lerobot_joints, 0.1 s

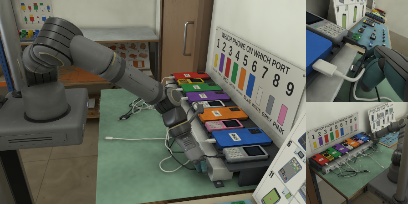R joints 67 57 53 102 67 -54 -31, 521 -276 16, 44 1 -90, -3 -100 -2, 3, tips 9 28 90, 15 49 93, 5 38 53. Torso joints 564. Base. Camera 297 -776 502, 14 88 -46, 99 -15 1
{"j1.pos": 66.7, "j2.pos": 57.5, "j3.pos": 52.7, "j4.pos": 102.3, "j5.pos": 67.2, "j6.pos": -53.5, "j7.pos": -31.3, "grip.pos": 4, "thumb_x.pos": 8.9, "thumb_y.pos": 27.5, "thumb_z.pos": 89.8, "index_x.pos": 15.0, "index_y.pos": 49.2, "index_z.pos": 93.2, "middle_x.pos": 5.4, "middle_y.pos": 37.9, "middle_z.pos": 52.6, "t1.pos": 564.1, "forward.pos": 0.0, "left.pos": 0.0, "turn_left.pos": 0.0}

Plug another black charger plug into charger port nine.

{"j1.pos": 66.0, "j2.pos": 57.5, "j3.pos": 52.7, "j4.pos": 102.1, "j5.pos": 67.3, "j6.pos": -53.9, "j7.pos": -31.3, "grip.pos": 0, "thumb_x.pos": 16.5, "thumb_y.pos": 48.6, "thumb_z.pos": 77.7, "index_x.pos": 20.0, "index_y.pos": 28.1, "index_z.pos": 77.1, "middle_x.pos": 5.4, "middle_y.pos": 38.0, "middle_z.pos": 52.5, "t1.pos": 564.1, "forward.pos": -0.2, "left.pos": 0.0, "turn_left.pos": 0.0}
